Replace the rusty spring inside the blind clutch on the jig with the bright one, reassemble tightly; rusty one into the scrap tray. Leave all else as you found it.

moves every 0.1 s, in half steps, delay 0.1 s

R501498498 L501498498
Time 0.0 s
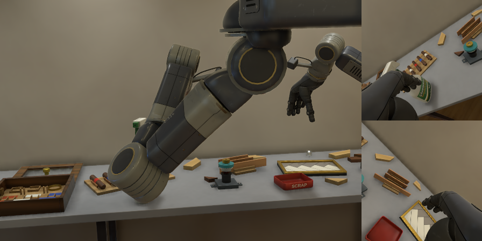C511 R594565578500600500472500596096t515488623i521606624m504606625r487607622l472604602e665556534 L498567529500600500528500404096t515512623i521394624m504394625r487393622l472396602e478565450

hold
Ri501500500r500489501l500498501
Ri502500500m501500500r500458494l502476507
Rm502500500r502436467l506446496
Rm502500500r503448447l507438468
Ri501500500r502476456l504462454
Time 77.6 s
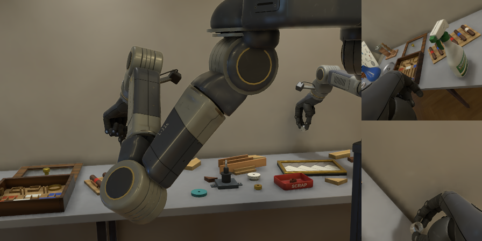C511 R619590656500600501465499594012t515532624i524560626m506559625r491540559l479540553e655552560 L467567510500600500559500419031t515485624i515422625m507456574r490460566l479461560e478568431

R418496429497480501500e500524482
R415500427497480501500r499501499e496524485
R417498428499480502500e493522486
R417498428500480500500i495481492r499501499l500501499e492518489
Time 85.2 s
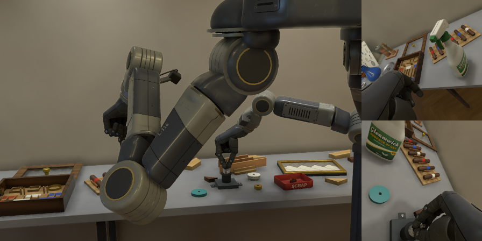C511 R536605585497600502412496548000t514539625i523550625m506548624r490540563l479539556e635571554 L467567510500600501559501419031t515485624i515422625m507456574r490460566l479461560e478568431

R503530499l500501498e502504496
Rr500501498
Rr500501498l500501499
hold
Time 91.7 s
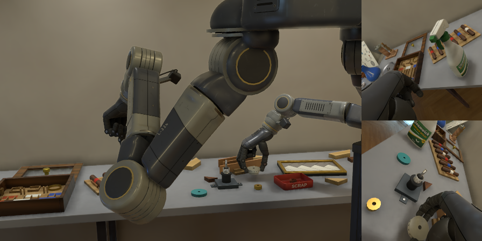C511 R561611598500600500400500501036t516521624i524572626m506572626r490540563l479540556e647565554 L467567510500600500559500419031t515485624i515422625m507456574r490460566l479461560e478568431

R475414486500478500500r500500497l500500498e486460549
R455430474500476500500e471464548
R438448467500474500500m500493498r500501497l500501498e457470546
R430470461498478499500e448480540
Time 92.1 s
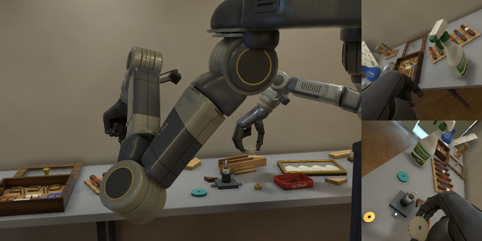C511 R553592594500600501402500482036t515520624i523572626m506572626r491540559l479540554e642555566 L467567510500600500559500419031t515485624i515422625m507456574r490460566l479461560e478568431

R428490460500482500500e447488533
R440502468500484500500r499501499l500501498
R454510476499488502500
R472520485499490502500
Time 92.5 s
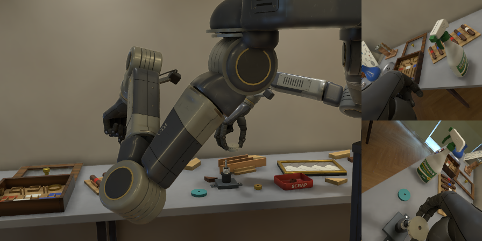C511 R540590588501600500405501469036t515520624i523572626m506572626r490541557l479541552e634554571 L467567510500600500559500419031t515485624i515422625m507456574r490460566l479461560e478568431

R487526490500492500500r500501499
R498518495502494501500
R501506498
hold
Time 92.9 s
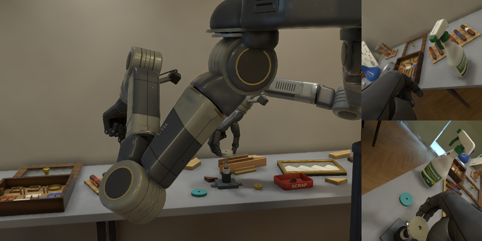C511 R536595585500600500407501463036t515520624i523572626m506572626r490542556l478542551e630555571 L467567510500600500559500419031t515485624i515422625m507456574r490460566l479461560e478568431

hold
R501506498
R501516498497500501500
R503520499
R501518498
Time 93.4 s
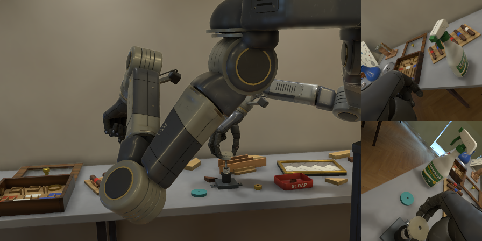C511 R536597585500600499407500463036t515520624i523572626m506572626r490542556l478542551e629557570 L467567510500600500559500419031t515485624i515422625m507456574r490460566l479461560e478568431

R501518498
R501520498
R503520499
R501518498
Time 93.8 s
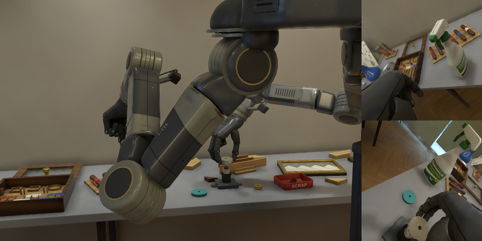C511 R536601585500600499407500463036t515520624i523572626m506572626r490542556l478542551e629558569 L467567510500600500559500419031t515485624i515422625m507456574r490460566l479461560e478568431

R501518498e501502498
R501518498
R503510499
hold
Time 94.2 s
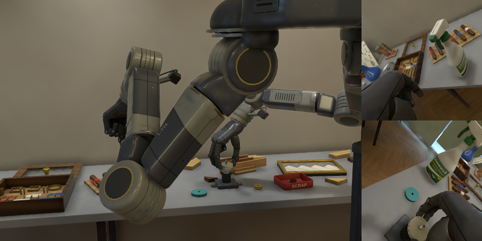C511 R536606585500600499407500463036t515520624i523572626m506572626r490542556l478542551e629560568 L467567510500600500559500419031t515485624i515422625m507456574r490460566l479461560e478568431

hold
R501500498500502500500t500511498i500495499m500495498
Rt500504500i500498500m500498500
Rt500499500i500501500m500501500
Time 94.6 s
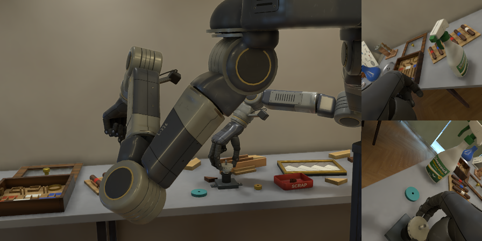C511 R536605585500600499407500464037t514520624i524572626m506572626r490542556l478542551e629560568 L467567510500600500559500419031t515485624i515422625m507456574r490460566l479461560e478568431

R501496498502498501500t500498500i500502500m500502500
R501478498502494501500t500497500i500504500m500503500
R502458501500492500500t500496500i500505500m500504500
R501442498500490500500t501492500i500509500m500509500r500500503l500498504
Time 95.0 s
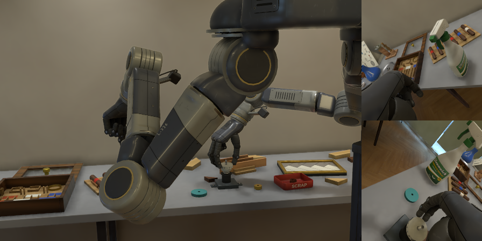C511 R536601585500600500408500461044t514516625i524576626m506575626r490542556l478542551e629558569 L467567510500600500559500419031t515485624i515422625m507456574r490460566l479461560e478568431

R497436496500488500500t501494500r500499504l500499503
R484448486500486500500r500498507l501498506e479468526
R468466474500486500500
R450484461500484500500r500500504l500500503
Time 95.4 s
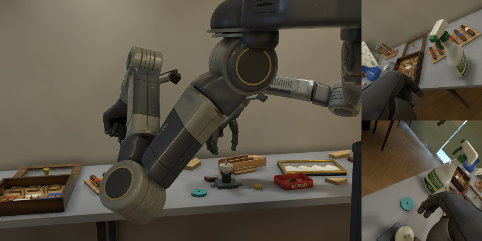C511 R532590583500600500412500452057t515510625i524582626m506583626r490540563l479539556e625552574 L467567510500600500559500419031t515485624i515422625m507456574r490460566l479461560e478568431

R434498452500482500500r500500502l500500502
R428516447500480500500r500500502l500500502
R430536447500476500500e428500499
R447560458500476500500t500501500e437506493
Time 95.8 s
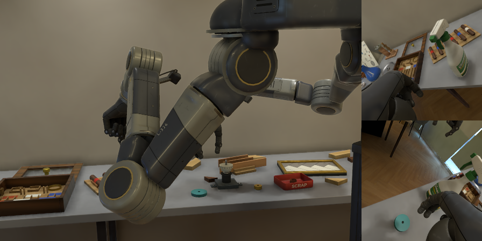C511 R517594572500600500421500438057t515510625i524583626m506583626r490540565l479539559e610552575 L467567510500600500559500419031t515485624i515422625m507456574r490460566l479461560e478568431

R468578474500478500500r500500501
R486572487499482502500
R498552495501488503500
R503526499
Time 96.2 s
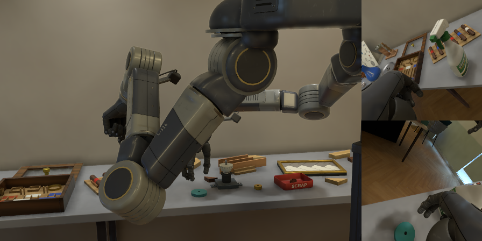C511 R512609568500600500430500428057t515511625i524583626m506583626r490540566l479539559e602556572 L467567510500600500559500419031t515485624i515422625m507456574r490460566l479461560e478568431

R503508499
R501498498500500500500
hold
R503500499
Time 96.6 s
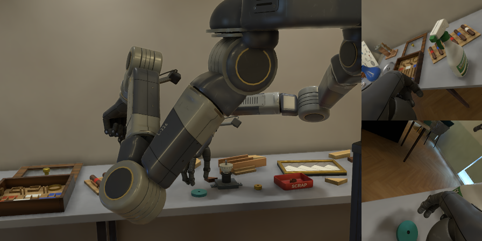C511 R512610568500600500431500428057t515511625i524583626m506583626r490540566l479539559e602556571 L467567510500600500559500419031t515485624i515422625m507456574r490460566l479461560e478568431

R504514500
R504528500
R503536499
R503538499
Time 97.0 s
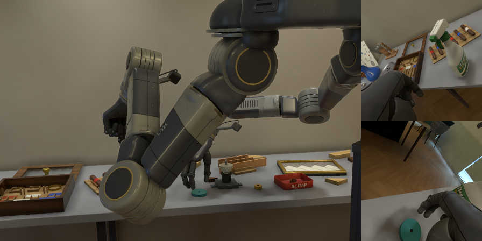C511 R512615568500600500431500428057t515511625i524583626m506583626r490540566l479539559e602558570 L467567510500600500559500419031t515485624i515422625m507456574r490460566l479461560e478568431

R503530499
R503520499e496500498
hold
R500502500
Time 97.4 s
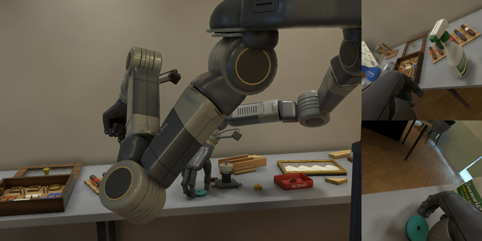C511 R512620568500600500431500428057t515511625i524583626m506583626r490540566l479539559e601559569 L467567510500600500559500419031t515485624i515422625m507456574r490460566l479461560e478568431

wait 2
R503500499t500504500i500496500m500496500
Rm500495500
Rt500504500i500495500m500495500
Rt500504500i500495500m500495500
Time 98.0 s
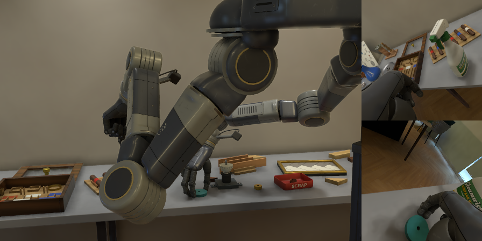C511 R512620568500600500431500428050t515514625i524579626m506579625r490540566l479539559e601559569 L467567510500600500559500419031t515485624i515422625m507456574r490460566l479461560e478568431

Rt500504500i500494500m500495500
Rt500504500i500494500m500495500
Rt500499500i500499500m500495500
Rt500504499i499498499m500499499r500500499
Rt500508499i499497499m500498499r500500497l500500498
Rm500499499
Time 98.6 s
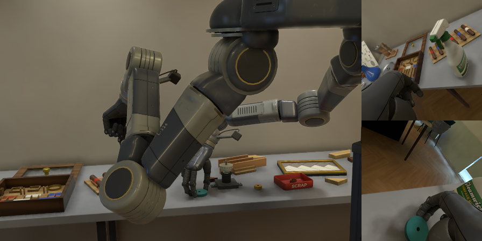C511 R512620568500600500431500428045t515514625i524575625m506575625r490540566l479539559e601559569 L467567510500600500559500419031t515485624i515422625m507456574r490460566l479461560e478568431

Ri500496499m500497499r500500497l501500497
Rt501507499r500500497
R501494498i500496500l501501498
R501484498m500497500r500500497l500500498
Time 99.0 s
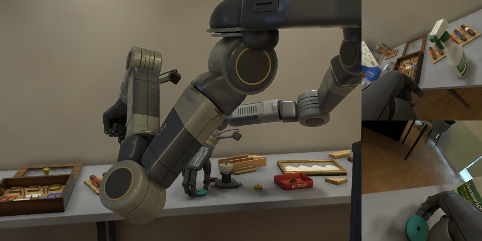C511 R512620568500600500431500428044t515515624i524575625m506575625r490540561l479540556e601559569 L467567510500600500559500419031t515485624i515422625m507456574r490460566l479461560e478568431

R502468501499496502500
R502454501499492502500r500501498l500501498
R503434499500486500500
R505416503500482500500
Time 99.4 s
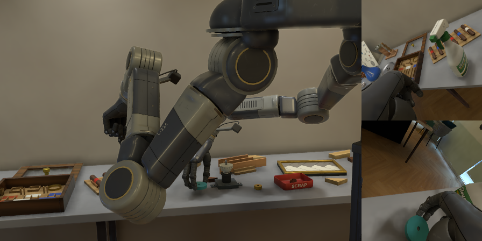C511 R512612568500600500434499425044t515516624i524575626m506575625r490541559l479540554e601557571 L467567510500600500559500419031t515485624i515422625m507456574r490460566l479461560e478568431

R515410509500478500500e494454526
R531416519500476500500e501454527
R550436534500476500500e512464521
R563456545500478500500e522476515
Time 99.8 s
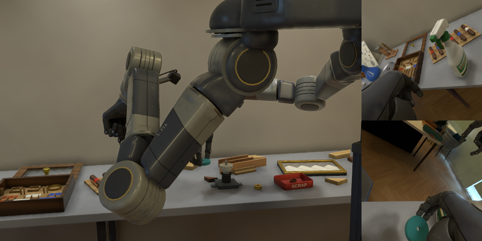C511 R518593573499600500450500414044t515516624i524575626m506575625r490541559l479541553e602547577 L467567510500600500559500419031t515485624i515422625m507456574r490460566l479461560e478568431

R569476550498480499500e525482512
R568494547498482499500e525488507
R557506540501484498500
R542514528501488498500
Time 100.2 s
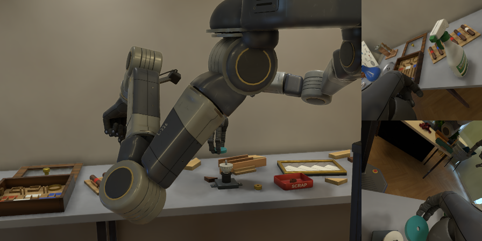C511 R532590583500600500462500407044t515516624i524575626m506575625r490541559l479541553e608544578 L467567510500600500559500419031t515485624i515422625m507456574r490460566l479461560e478568431

R526524516500490500500
R513530506500492500500
R504520500501494498500
hold
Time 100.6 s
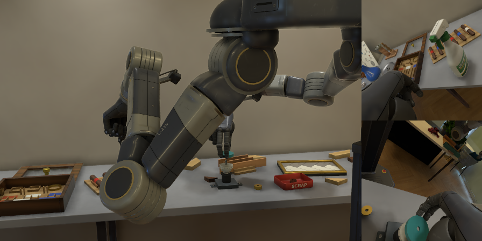C511 R536595585500600499468499405044t515516624i524575626m506575625r490541559l479541553e609545578 L467567510500600500559500419031t515485624i515422625m507456574r490460566l479461560e478568431

hold
hold
R501506498
R501514498
R502516496
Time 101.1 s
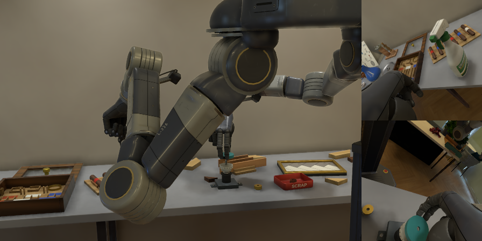C511 R536596585500600500468500405044t515516624i524575626m506575625r490541559l479541553e608546578 L467567510500600500559500419031t515485624i515422625m507456574r490460566l479461560e478568431

R502516496
R501516498
R501516498
R501516498
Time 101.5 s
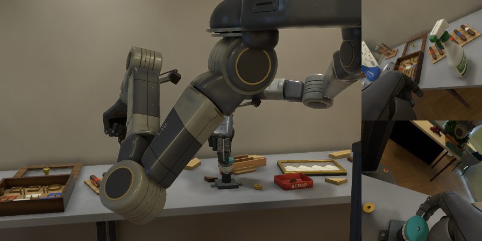C511 R536600585500600500468500405044t515516624i524575626m506575625r490541559l479541553e607548577 L467567510500600500559500419031t515485624i515422625m507456574r490460566l479461560e478568431

R501516498502500501500
hold
R503502499
hold
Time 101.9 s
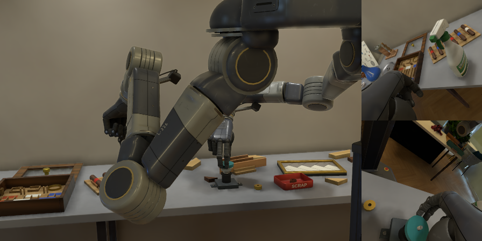C511 R536603585500600500468500405044t515516624i524575626m506575625r490541559l479541553e607549576 L467567510500600500559500419031t515485624i515422625m507456574r490460566l479461560e478568431

hold
Rt500505499i499497499m500498499r500501499
Rt500502500i500499500m500499500r500500499
Rt500499500i500501500m500501500r500499500
R501496498t500498500i500502500m500502500r500500501
R501480498499496502500t500497500i500503500m500504500e497486507
R503462499499492502500t500496500i500505500m500505500
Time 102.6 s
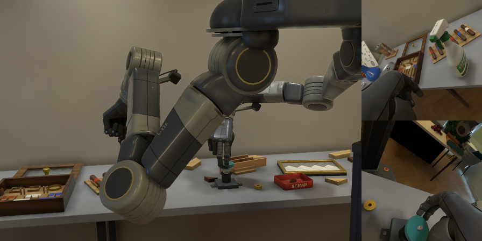C511 R536602585500600500469500405048t515513624i524577626m506577625r490541559l479541553e607548577 L467567510500600500559500419031t515485624i515422625m507456574r490460566l479461560e478568431

R505450498500490500500t500497500i500505500m500505500r500500502l500499502
R507446494500488500500t500499500r500499505
R520456490500486500500l501498503
R539472483500486500500t500501500r500499504l501498503
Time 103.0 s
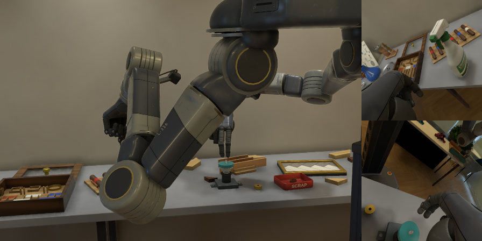C511 R538591584499600500478500402056t515511624i524582626m506582625r491541563l479540555e608544579 L467567510500600500559500419031t515485624i515422625m507456574r490460566l479461560e478568431

R558488474500484500500e547504500
R571502467500482500500r499500502l500500502e557508496
R576522465500478500500e562502496
R572540468498476499500e553508491
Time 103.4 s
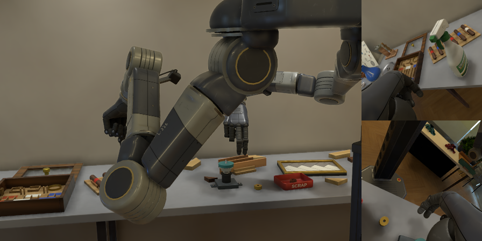C511 R550591579499600501490500401055t515512624i524582626m506582625r490540566l479538558e617545578 L467567510500600500559500419031t515485624i515422625m507456574r490460566l479461560e478568431

R554560474498476499500l500500501e530518488
R532574484500476500500e506524487
R515566492501482498500e491520491
R506548496501490498500e486514496
